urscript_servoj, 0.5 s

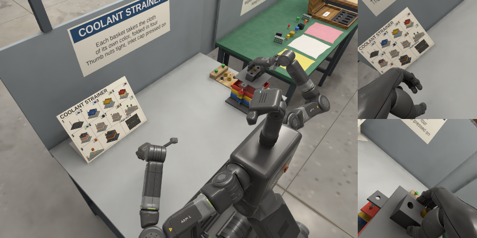R joints 146 111 -107 112 86 -77 -1, 359 -525 217, 22 1 -97, 97 6 22, 42, tips 15 16 124, 22 74 125, 4 74 125, -12 74 122, -27 76 109. L joints 54 76 -32 131 76 -80 42, 396 279 164, -1 -9 -100, -99 17 0, 28, tips 15 -25 124, 24 -68 125, 6 -69 125, -10 -40 66, -22 -39 59. Torso joints 270. Base. Camera -143 674 1188, 45 -49 -75, -73 -68 0
servoj([2.5457, 1.9382, -1.8731, 1.9558, 1.4982, -1.3362, -0.0199]) # right
rq_move(143) # right
set_thumb([0.015, 0.016, 0.124]) # right
set_index([0.022, 0.074, 0.125]) # right
set_middle([0.004, 0.074, 0.125]) # right
set_ring([-0.012, 0.074, 0.122]) # right
set_little([-0.027, 0.076, 0.109]) # right
servoj([0.9500, 1.3222, -0.5541, 2.2820, 1.3226, -1.3901, 0.7253]) # left
rq_move(181) # left
set_thumb([0.015, -0.025, 0.124]) # left
set_index([0.024, -0.068, 0.125]) # left
set_middle([0.006, -0.069, 0.125]) # left
set_ring([-0.010, -0.040, 0.066]) # left
set_little([-0.022, -0.039, 0.059]) # left
set_torso([0.270])
set_base([0.000, 0.000, 0.0000])

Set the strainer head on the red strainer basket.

servoj([2.5619, 1.9545, -1.8941, 1.9649, 1.4860, -1.3355, -0.0259]) # right
rq_move(182) # right
set_thumb([0.021, 0.072, 0.097]) # right
set_index([0.020, 0.045, 0.115]) # right
set_middle([0.004, 0.059, 0.120]) # right
set_ring([-0.012, 0.067, 0.120]) # right
set_little([-0.027, 0.073, 0.109]) # right
servoj([0.9512, 1.3232, -0.5528, 2.2822, 1.3246, -1.3906, 0.7250]) # left
rq_move(179) # left
set_thumb([0.015, -0.026, 0.124]) # left
set_middle([0.006, -0.068, 0.125]) # left
set_little([-0.021, -0.039, 0.059]) # left
set_base([0.000, 0.000, 0.0001])
